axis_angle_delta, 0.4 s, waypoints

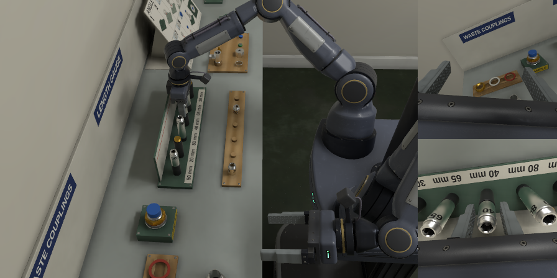R 589 -252 86, 0 0 -100, 5 100 0, 37. L 322 342 322, 98 -7 -21, -15 -89 -43, 110. Base. Camera 373 743 1047, 9 -66 -74, -100 -8 -5

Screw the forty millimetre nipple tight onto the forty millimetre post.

right position: 0.0 0.0 0.0; rotation: 0.00 0.00 1.00 53.4
left position: 0.0 0.0 0.0
base: 0.0 0.0 0.0
